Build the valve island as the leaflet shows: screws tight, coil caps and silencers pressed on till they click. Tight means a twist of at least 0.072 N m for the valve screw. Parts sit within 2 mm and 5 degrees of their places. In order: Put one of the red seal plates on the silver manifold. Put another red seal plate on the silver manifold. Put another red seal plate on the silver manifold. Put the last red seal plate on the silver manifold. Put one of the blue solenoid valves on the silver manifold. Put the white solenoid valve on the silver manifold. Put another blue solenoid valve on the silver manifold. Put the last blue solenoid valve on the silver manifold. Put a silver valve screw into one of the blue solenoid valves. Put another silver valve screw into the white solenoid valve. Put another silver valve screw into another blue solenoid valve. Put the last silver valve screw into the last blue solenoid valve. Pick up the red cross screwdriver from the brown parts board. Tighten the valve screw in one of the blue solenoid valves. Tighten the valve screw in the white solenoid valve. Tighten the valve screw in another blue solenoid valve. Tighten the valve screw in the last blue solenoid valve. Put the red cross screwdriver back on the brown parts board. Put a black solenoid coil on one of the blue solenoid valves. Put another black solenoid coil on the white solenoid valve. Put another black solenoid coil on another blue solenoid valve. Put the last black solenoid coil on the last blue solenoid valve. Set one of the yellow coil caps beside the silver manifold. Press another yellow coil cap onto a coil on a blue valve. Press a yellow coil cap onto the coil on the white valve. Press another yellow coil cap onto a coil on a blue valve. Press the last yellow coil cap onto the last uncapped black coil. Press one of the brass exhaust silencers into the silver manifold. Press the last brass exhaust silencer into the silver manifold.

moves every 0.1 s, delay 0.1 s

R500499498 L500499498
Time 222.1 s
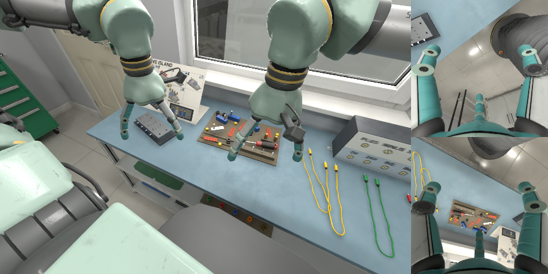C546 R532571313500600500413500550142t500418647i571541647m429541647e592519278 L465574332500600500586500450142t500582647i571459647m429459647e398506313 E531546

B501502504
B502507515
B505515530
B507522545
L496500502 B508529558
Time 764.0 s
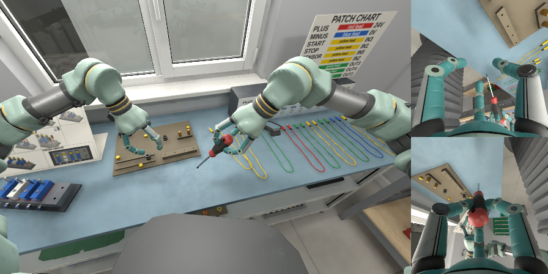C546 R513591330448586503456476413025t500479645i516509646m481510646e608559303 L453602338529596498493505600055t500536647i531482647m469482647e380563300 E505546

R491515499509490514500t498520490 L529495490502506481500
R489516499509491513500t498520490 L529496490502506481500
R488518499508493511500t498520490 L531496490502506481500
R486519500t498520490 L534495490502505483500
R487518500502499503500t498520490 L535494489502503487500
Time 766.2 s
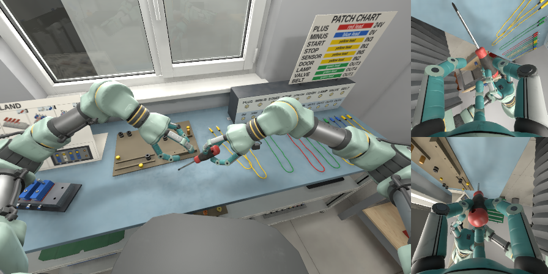C546 R504604331428569505478483404025t500479645i516509646m481510646e609578299 L482598331566575495507500600055t500536647i531482647m469482647e386578301 E505546

Rt498520490
Rt498520490 L506505498
Rt498520490 L512512498500501499500
Rt498520490 L518519497
Rt498520490m523479483 L519520498
Rt498520490 L518518498
Rt498520490 L517517497
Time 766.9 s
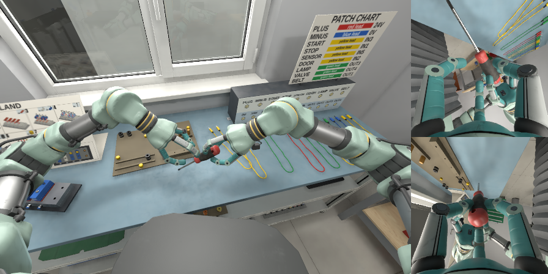C546 R504604331428569504478483404025t500479645i516509645m481510646e609578299 L487604330567574494508500600055t500536647i531482647m469482647e389582303 E505546

Rt498520490 L515515497
Rt498520490 L514513497
Rt498520490 L509509498
Rt498520490
Rt498520490 L501500499
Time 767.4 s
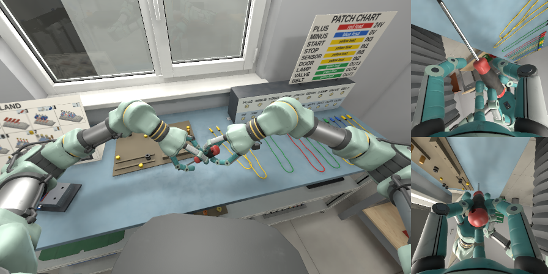C546 R504604331428569504478483404025t500479645i516509645m481510646e609578299 L494611330567574494508500600055t500536647i531482647m469482647e393587304 E505546

Rt498520490
Rt498520490
Rt498520490
Rt498520490
Rt498520490 Lt500497500i498502500m503501500
Rt498520490 Lt500495500i495503500m505503500
Rt498520490 Lt500495500
Rt498520490i488493494 Lt500495500i495503500m505503500
Rt498520490 Lt500495500i495503500m505503500
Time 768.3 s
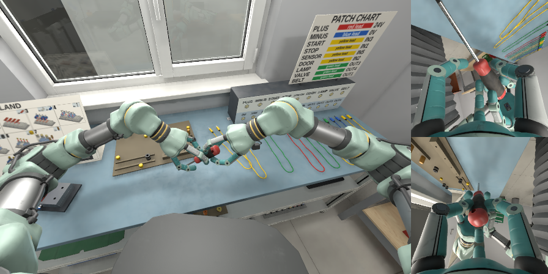C546 R504604331428569504478483404025t500479645i516509645m481510646e609578299 L494612330567574495508500600048t500532647i528484647m472484647e394587304 E505546

Rt498520490 Lt500495500i495503500m505503500
Rt498520490 Lt500499500i495503500m505503500
Rt498520490m522480483 Li495503500m505503500
Rt498520490 Li495503499m506504499
Rt498520490m523479483 Li495503500m506504499
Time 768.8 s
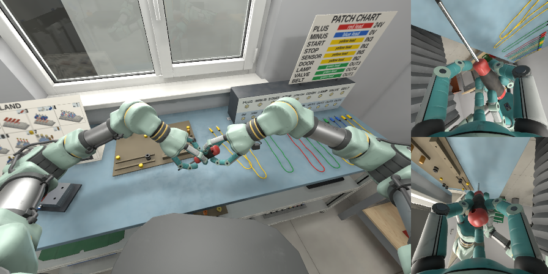C546 R504604331428569504478483404025t500479645i516509645m481510646e609578299 L494611330567574495508500600035t500528647i520488647m478487648e394587304 E505546

Rt498520490 Li495503500m506505499
Rt498520490 Li500500499m506504499
Rt498520490 Li501500499m506505499
Rt498520490 Lm506505499
Rt498520490 Lm506505498
Rt498520490 Lm507506498
Rt498520490 Lm507506498
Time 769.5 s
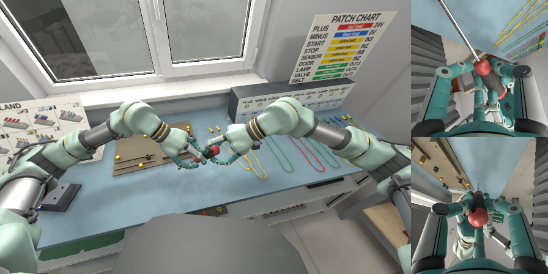C546 R504604331428569505477483404025t500479645i516509646m481510646e609578299 L494611330567574494508500600029t500529647i518490646m485489648e394587304 E505546

Rt498520490
Rt498520490 Lm507506498
Rt498520490i488492493 Lm507507498
Rt498520490 Lm507507498
Rt498520490 Lm508507498
Rt498520490i488492494 Lt500495499i497502499m506507496
Rt498520490 Lt500492497i493504497m510509493
Rt498520490 Lt500489496i489506495m513511490
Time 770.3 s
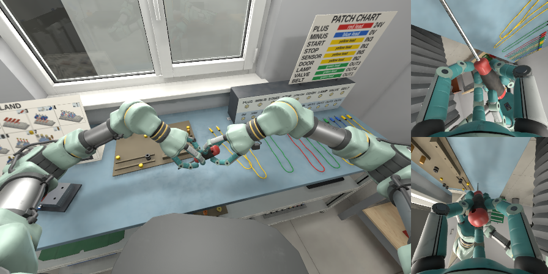C546 R504604331428569505477483404025t500479645i516509646m481510646e609578299 L494611330567574494508500600024t500529647i517491646m491491649e394587304 E505546

Rt498520490 Lt500489496
Rt498520490m522480483 Li493505497m510511493
Rt498520490i488492493 Li495505497m509511493
Rt499517492i490493495m520483487
Rt499507497i496497498m509492496
Rt500499500i501500500m499500500
Rt500498500i502501500m499501500
Rt500498500i503501500m498501500
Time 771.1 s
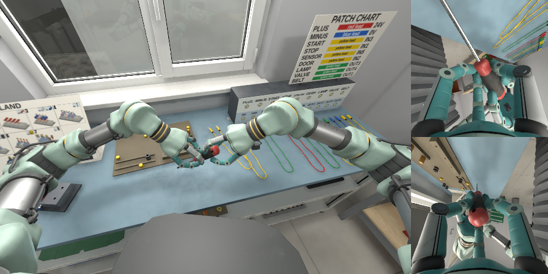C546 R504604331428569505478483404028t500477646i517510646m479511647e609578299 L494612330567574495508500600018t500528646i511492644m495492646e394587304 E505546

Rt500497500i503502500m498501500
R500499499t500497500i503502500m497501499
Rt500499500
hold
hold
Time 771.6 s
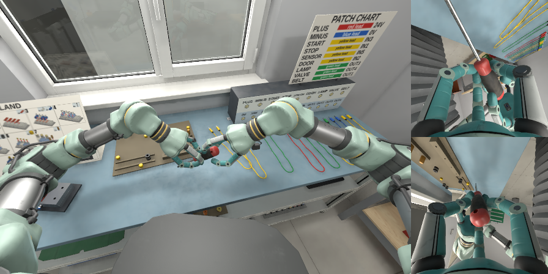C546 R504604331428569505478483404035t500474646i521512646m476512646e609578299 L494612330567574495508500600017t500528646i511492644m496492646e394587304 E505546

Rt500499500i503502500m500501500
Rt500498501m500501501
R501498498t500498501
R508491498t500498501i502501501m500501501
R517482497m500501500
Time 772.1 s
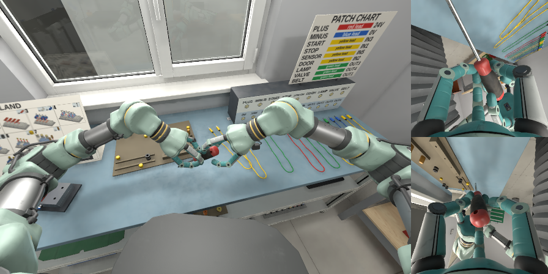C546 R504604330428569504478483404039t500472647i524514646m475514646e609578299 L494612330567574495508500600017t500528646i511492644m497492646e394587304 E505546

R528473496t500499500
R536469493
R545476490500499496500
R552487486500499491500
R557500482500498486500 L497502505499499503500
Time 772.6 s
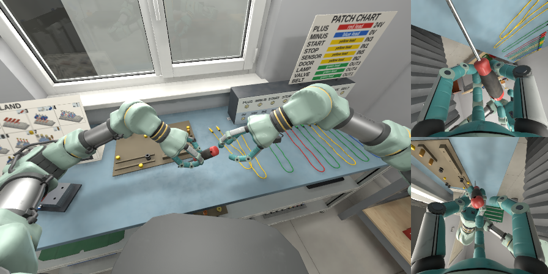C546 R519594328430571504477484404041t500471647i525514647m475514646e618571292 L494612330567574495508500600017t500528646i511492644m497492646e393587304 E505546

R559509480499498483500 L493506513498497506500
R560514479499498482500 L488510523496494510500
R561514480499499482500 L484515531496492513500
R561515479499499482500 L481517536496491516500
R561515479499498482500 L480518537496490517500
